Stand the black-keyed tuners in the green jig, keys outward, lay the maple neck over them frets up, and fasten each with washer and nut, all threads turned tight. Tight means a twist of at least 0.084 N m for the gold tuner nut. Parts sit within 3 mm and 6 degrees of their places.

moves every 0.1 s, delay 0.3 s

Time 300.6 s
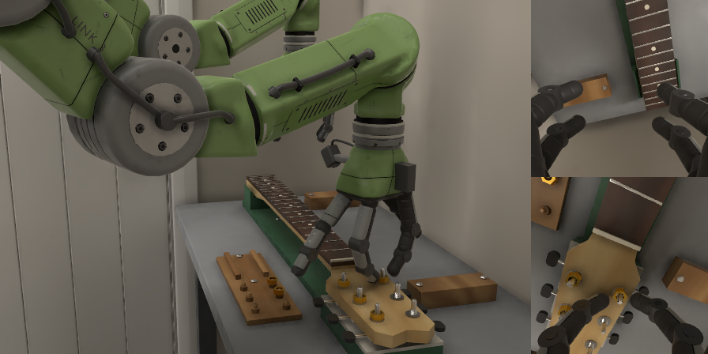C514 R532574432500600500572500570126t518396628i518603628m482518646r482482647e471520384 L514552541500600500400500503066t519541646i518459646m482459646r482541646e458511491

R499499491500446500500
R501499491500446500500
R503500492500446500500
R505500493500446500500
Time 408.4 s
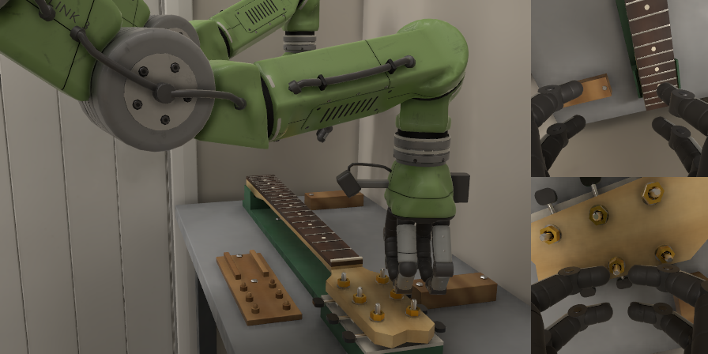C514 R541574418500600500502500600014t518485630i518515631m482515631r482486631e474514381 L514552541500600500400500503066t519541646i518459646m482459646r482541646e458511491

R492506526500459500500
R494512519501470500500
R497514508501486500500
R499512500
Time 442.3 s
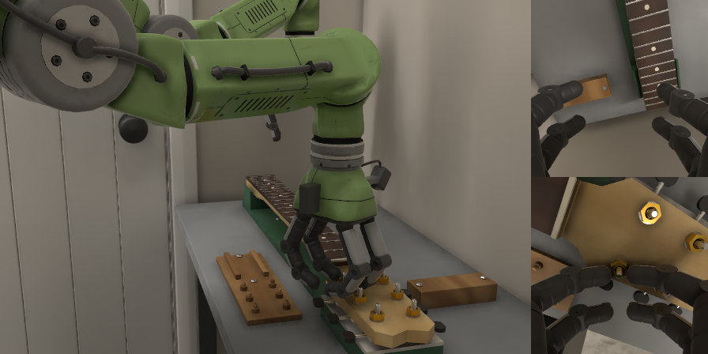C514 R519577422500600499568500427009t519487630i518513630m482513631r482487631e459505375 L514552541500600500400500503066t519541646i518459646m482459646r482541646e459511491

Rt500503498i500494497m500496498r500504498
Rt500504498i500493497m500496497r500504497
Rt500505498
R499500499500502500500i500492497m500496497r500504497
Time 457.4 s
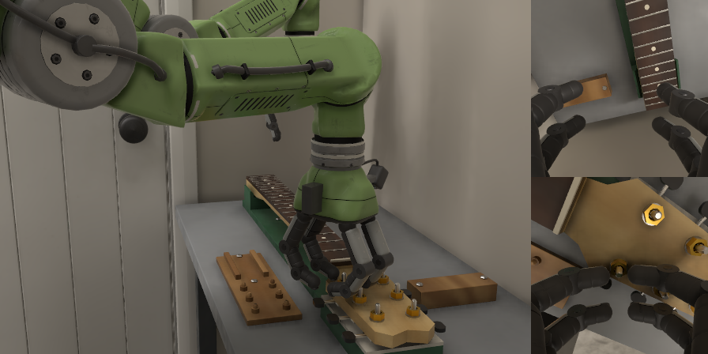C514 R519577422500600499573500431014t518485630i518515631m482515631r482485630e459505375 L514552541500600500400500503066t519541646i518459646m482459646r482541646e459511491

hold
Rt500505500i500495500m500495500r500505500
hold
Ri500495500m500495500r500505500
Rt500499500m500495500r500505500
Ri500499499m500495500r500505500
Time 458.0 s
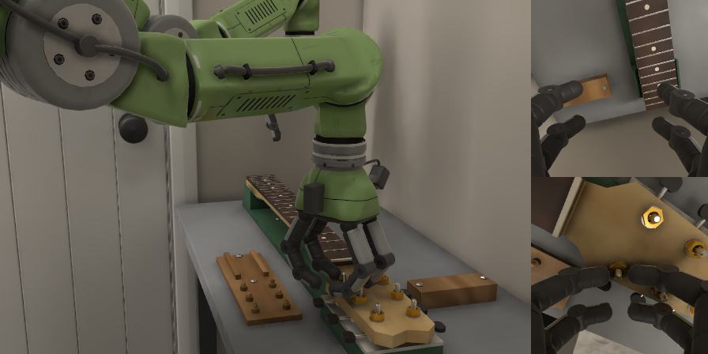C514 R520577422500600499573500431012t518486630i518514631m482514631r482486630e459505375 L514552541500600500400500503066t519541646i518459646m482459646r482541646e459511491

Rm500495500r500505500
Rt500503498i500494497m500496497r500504497
Rt500504498
R498499500500502500500t500505498i500493497m500495496r500504496
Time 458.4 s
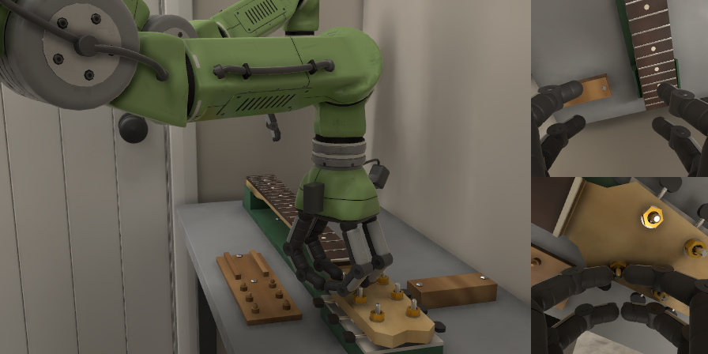C514 R520577422500600499573500431008t518487631i518511631m482508631r482492631e459505375 L514552541500600500400500503066t519541646i518459646m482459646r482541646e459511491

R498500500500506500500i500492496r500505497
R498500500500510500500t500506497i500491495m500494497
R498500501500514500500i500490495r500506497
R498500501500515500500t500507496i500489494m500493496r500507496
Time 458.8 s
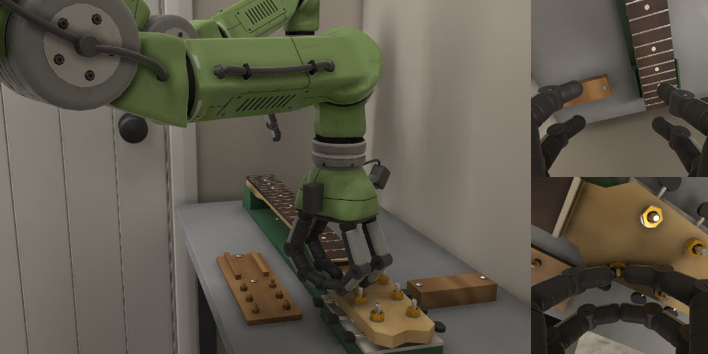C514 R519577422500600499571500429007t518488631i518511631m482506630r482494629e459505375 L514552541500600500400500503066t519541646i518459646m482459646r482541646e459511491

R498500501501514500500
R498500501501513500500t500508496i500487493m500491495r500509495
R498500501500512500500
R499500501500511500500t500509495i500486492m500490494r500510494
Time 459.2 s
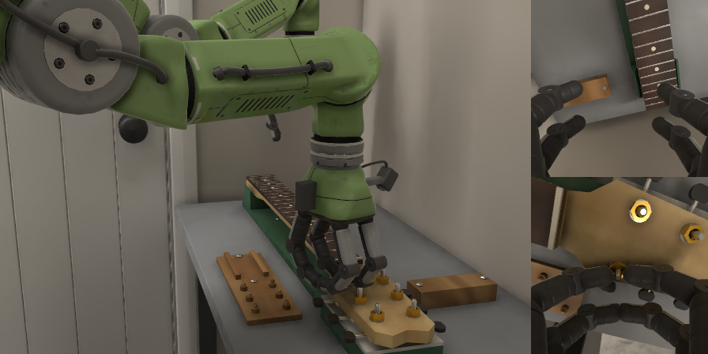C514 R519577423500600499555500416007t518488631i518511631m482506629r482494629e459506375 L514552541500600500400500503066t519541646i518459646m482459646r482541646e459511491

R499500501500511500500i500485491r500511494
R499500501500510500500t500510494i500484490m500489493r500511493
R499500500500509500500i500483490m500488492r500512493
R499500500500509500500t501511493i500482489m500487492r500512492
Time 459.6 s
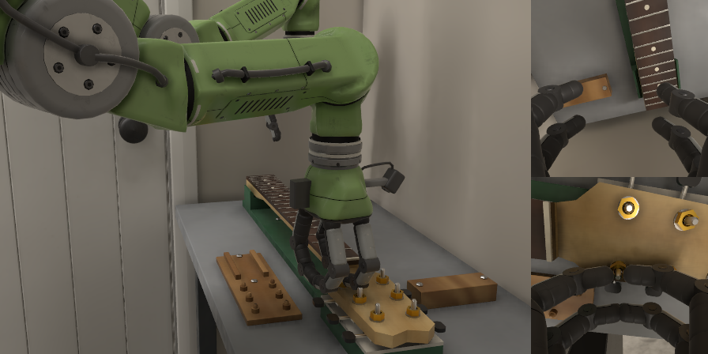C514 R518577424500600500539500408007t518488631i518511631m482505629r482494629e459507375 L514552541500600500400500503066t519541646i518459646m482459646r482541646e459511491

R499500500500509500500
R499500500500509500500t500512492i500481487m500486490r500514491
R499500501500509500500
R500500501500508500500t500513491i500480486m500485489r500515490
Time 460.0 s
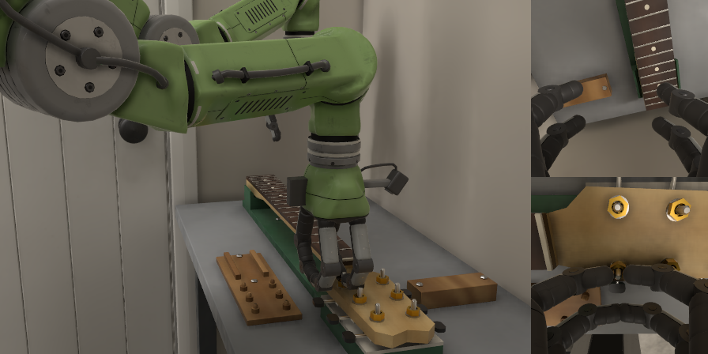C514 R518577424500600500525500403007t518488631i518511631m482505629r482495629e459507375 L514552541500600500400500503066t519541646i518459646m482459646r482541646e459511491

R499500500500508500500i500479485m500484488r500516489
R499500500500508500500
R500500500500507500500t500514490i500478484m500483487r500517488
R500500500500507500500
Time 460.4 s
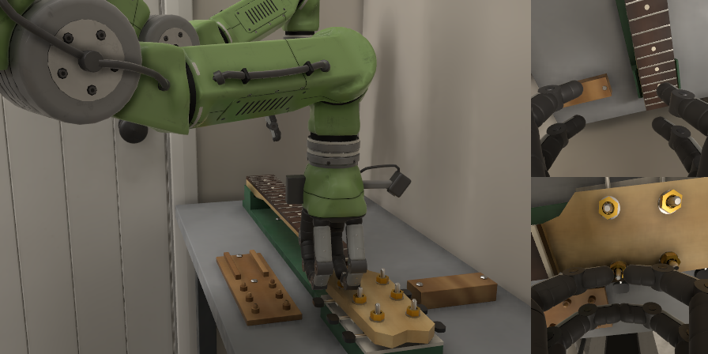C514 R518577425500600500514500401007t518488631i518511631m482505629r482495629e459508376 L514552541500600500400500503066t519541646i518459646m482459646r482541646e459511491

R500500500500507500500t500515490i500476483m500481487r500518487
R500500500500506500500t500516489i500475482m500481486r500519486
R500500500500506500500i500475481m500480485
R500500500500506500500i500474480r500520485
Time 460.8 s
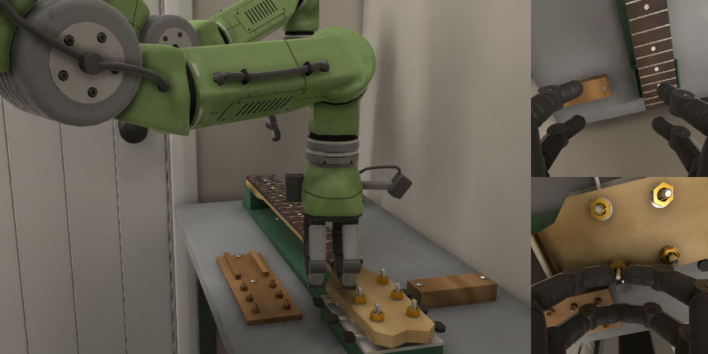C514 R518577425500600500501500400007t519488631i518511631m482505629r482495629e459508376 L514552541500600500400500503066t519541646i518459646m482459646r482541646e459511491

R500500500500506500500t499517488m500479484
R500500500501506500500
R500500500501507500500
R499500500500505500500
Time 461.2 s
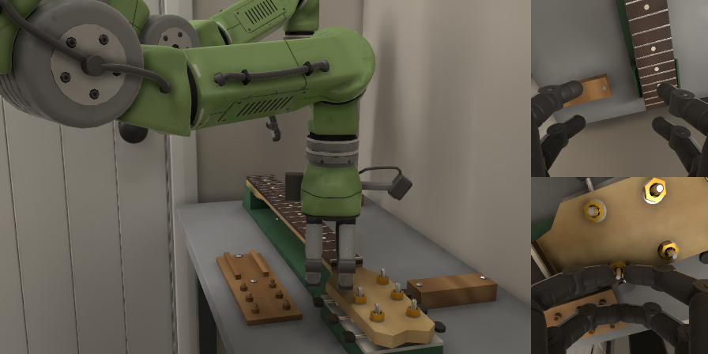C514 R518577426500600500492500400007t519488631i518511631m482505629r482495629e460509376 L514552541500600500400500503066t519541646i518459646m482459646r482541646e459511491

hold
R499500499
hold
hold
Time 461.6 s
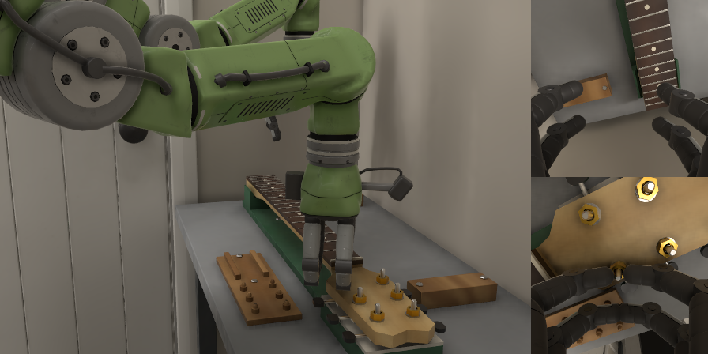C514 R518577426500600500484500401007t517488631i518511631m482505629r482495629e460509376 L514552541500600500400500503066t519541646i518459646m482459646r482541646e459511491

R499500500500503500500
R499500500500506500500
R500500500500509500500
R500500501500511500500
R500500500500507500500
hold
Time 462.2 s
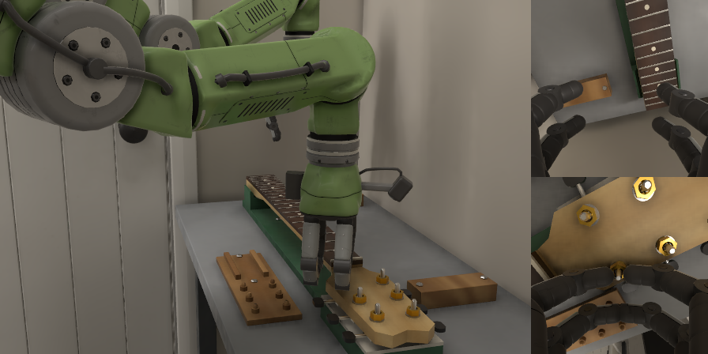C514 R518577426500600500480500402007t517488631i518511631m482505629r482495629e460509376 L514552541500600500400500503066t519541646i518459646m482459646r482541646e459511491

R499500499
hold
Rt501513492i500479486m500484489r500516489
Rt500505498i500492496m500494497r500506497
Rt500499500i500501500m500500501r500500501
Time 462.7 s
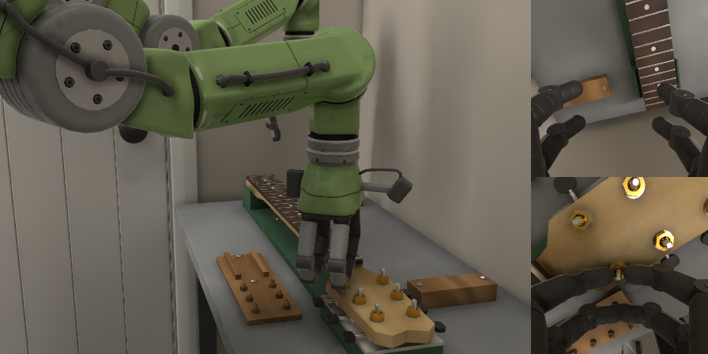C514 R518577427500600500470500405007t517488631i518511631m482505629r482495629e460510376 L514552541500600500400500503066t519541646i518459646m482459646r482541646e459511491

Rt500498500m500501500r500499500
Rt500497500i500503500m500501500r500498500
Rt500497500i500503500m500502499r500498499
Rt500497500i500504500m500507500r500494500
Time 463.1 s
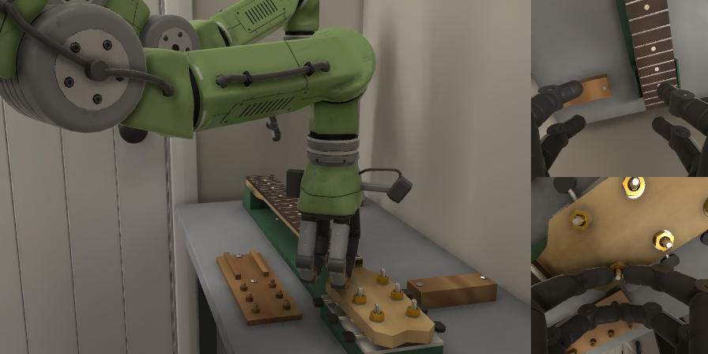C514 R518577427500600500470500405007t517488631i518511631m482506630r482494630e460510376 L514552541500600500400500503066t519541646i518459646m482459646r482541646e459511491

Rt501499499i500502499r500494500
Rr500494501
Rt501501500
R499499499500499500500t500501500
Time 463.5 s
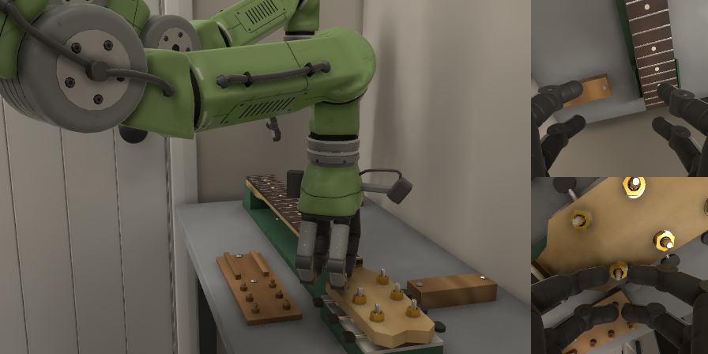C514 R518577427500600500470500405015t518484631i518515631m482510630r482490629e460510376 L514552541500600500400500503066t519541646i518459646m482459646r482541646e459511491

R499498498500494500500m500501500
R499498497500486500500
R499498495500474500500
R499498493500463500500
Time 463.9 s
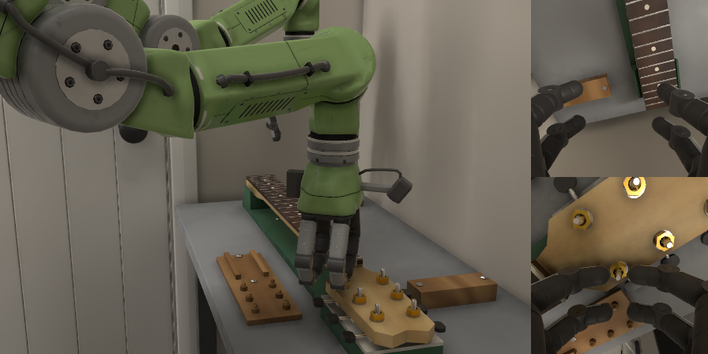C514 R518577427500600500472500404014t518485631i518515631m482514630r482486630e460510376 L514552541500600500400500503066t519541646i518459646m482459646r482541646e459511491

R500499492501457500500e499491498
R501500493501456500500
R502500493500460500500
R502500494500467500500
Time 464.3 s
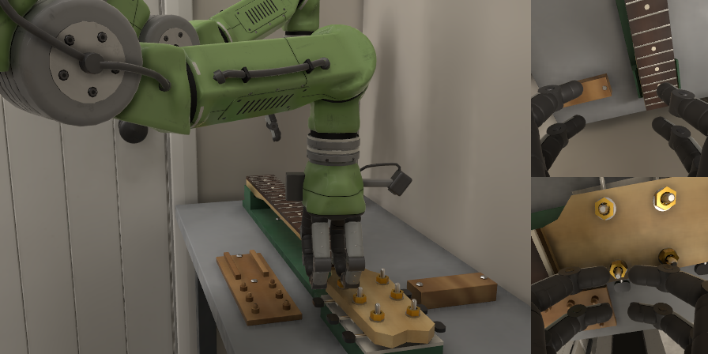C514 R518577425499600500516500401014t518485631i518515630m482515630r482485630e459508376 L514552541500600500400500503066t519541646i518459646m482459646r482541646e459511491

R502501496500477500500
R501502498500486500500
R500501499500493500500
hold
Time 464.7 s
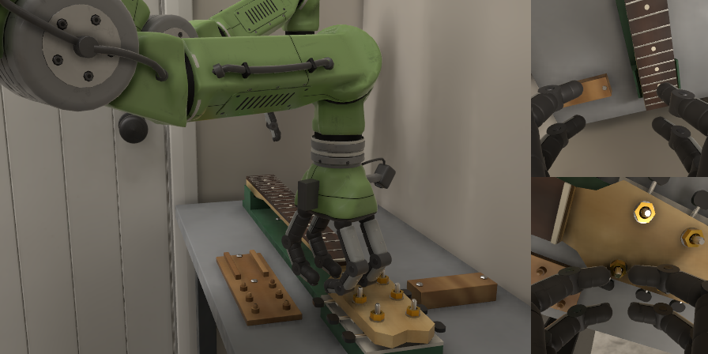C514 R519577422499600500566500425014t518485631i518515630m482515630r482485630e459505375 L514552541500600500400500503066t519541646i518459646m482459646r482541646e459511491

hold
Rt500503500i500498500m500498500r500502500
Rt500505500i500495500m500495500r500505500
hold
Rt500504500i500495500m500495500r500505500
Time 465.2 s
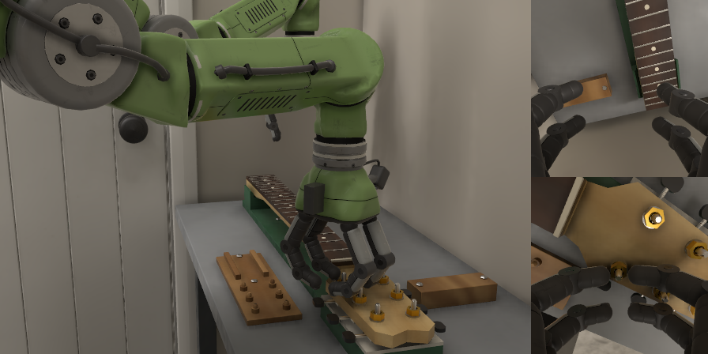C514 R520577422499600499573500431014t518485631i518515630m482515630r482485630e459505375 L514552541500600500400500503066t519541646i518459646m482459646r482541646e459511491

Rt500499500i500499500m500495500r500505500
Ri500500499m500495500r500505500
Ri500500499m500495500r500505500
Rt500507496i500490495m500493495r500507495
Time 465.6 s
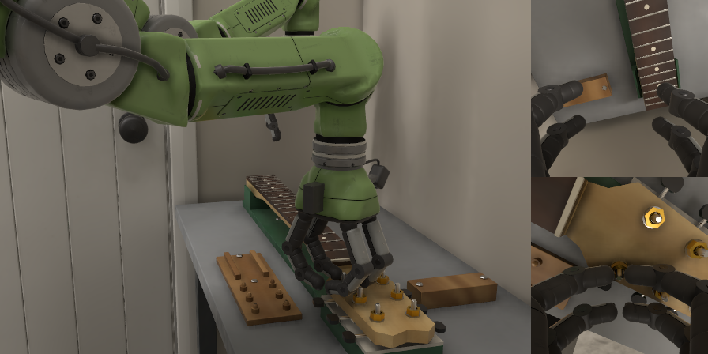C514 R519577422499600500573500431007t518489631i518512631m482509630r482491630e459505375 L514552541500600500400500503066t519541646i518459646m482459646r482541646e459511491

Rt500506497i500491496m500494495r500506495
R499499499500502499500t500505498i500493497m500496497r500504497
R499500499500505500500t500506497i500492496m500496497r500504497
R498500500500508500500i500491496m500495497r500505497
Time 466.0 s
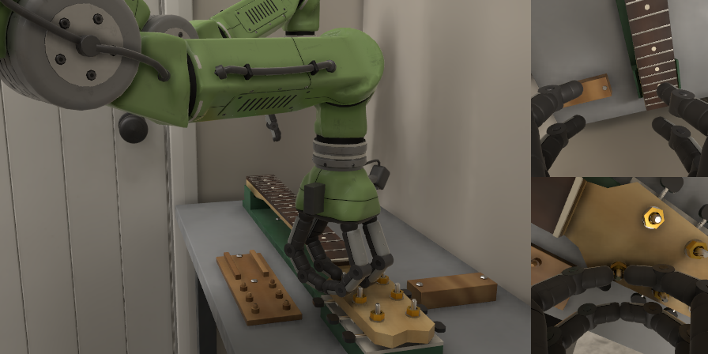C514 R520577422499600499573500431007t518488631i518512630m482506630r482494630e459505375 L514552541500600500400500503066t519541646i518459646m482459646r482541646e459511491

R498500500500510500500i500490495m500494497r500506497
R498500500500510500500t500507496i500489494m500493496r500507496
R498500500500509500500
R498500500500509500500t500508495i500488493m500492495r500508495
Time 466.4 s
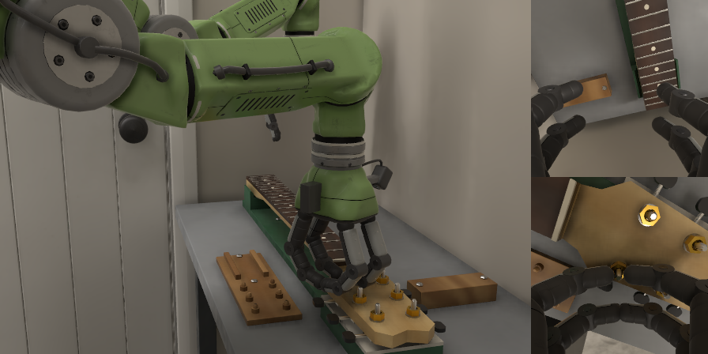C514 R519577422500600499568500426007t518488631i518512631m482506629r482494629e459505375 L514552541500600500400500503066t519541646i518459646m482459646r482541646e459511491

R498500500501509500500t500509495i500487492m500491494r500509494
R499500500501509500500
R499500500500509500500t500510494i500485491m500489493r500510493
R499500500500509500500
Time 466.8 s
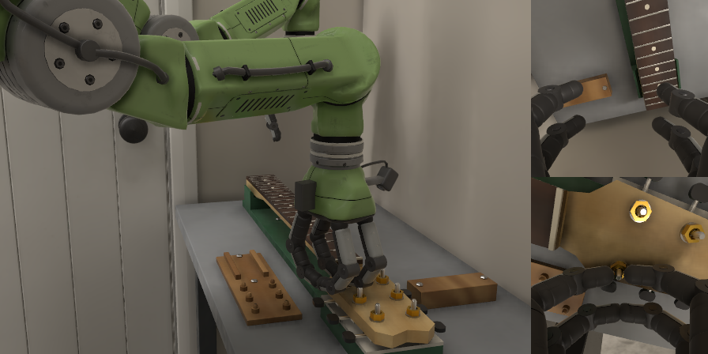C514 R519577423500600499555500416007t518488631i518512631m482506629r482494629e459506375 L514552541500600500400500503066t519541646i518459646m482459646r482541646e459511491

R499500500500508500500t501511494i500484490m500488493r500512493
R499500500500508500500t501511493i500483489m500487492r500513492
R499500500500508500500
R499500500500507500500t500512493i500481488m500486491r500514491
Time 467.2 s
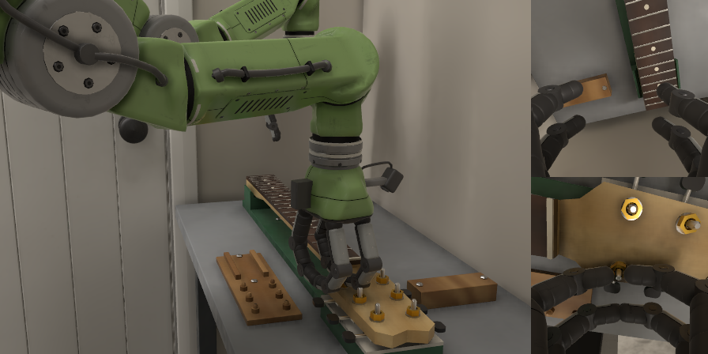C514 R519577424499600500543500410007t518488631i518512631m482506629r482494629e459507375 L514552541500600500400500503066t519541646i518459646m482459646r482541646e459511491

R499500500500507500500t500513492i500481487m500485490r500515490
R499500500500507500500
R499500500500507500500t500514491i500479486m500484489r500516489
R499500500500506500500i500478485m500483488r500517488
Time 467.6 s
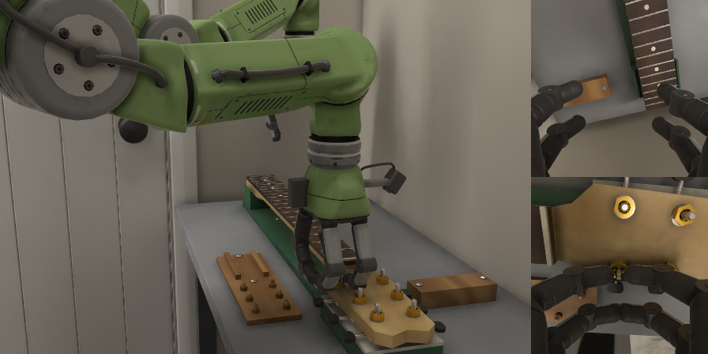C514 R518577424500600500534500406007t519489631i518512631m482506629r482494629e459507375 L514552541500600500400500503066t519541646i518459646m482459646r482541646e459511491

R499500499500506500500
R500500499t500515490i500477483m500482487r500518487
hold
Rt500516489i500476482m500481486r500519486
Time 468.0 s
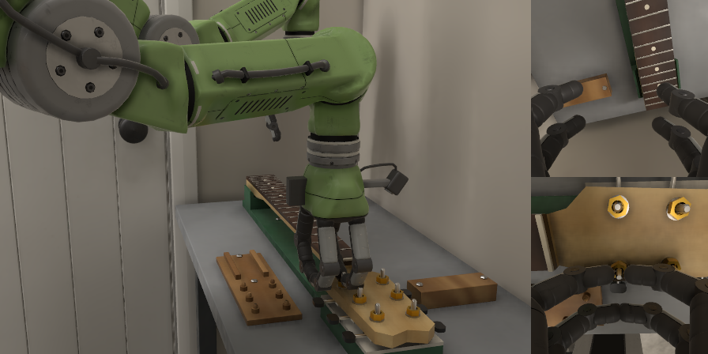C514 R518577424500600500525500403007t519489631i518512631m482506629r482494629e459507375 L514552541500600500400500503066t519541646i518459646m482459646r482541646e459511491

R500500499500501500500t500516488i500475481m500480485r500520485
hold
Rt500517488i500474480m500479484r500521484
hold
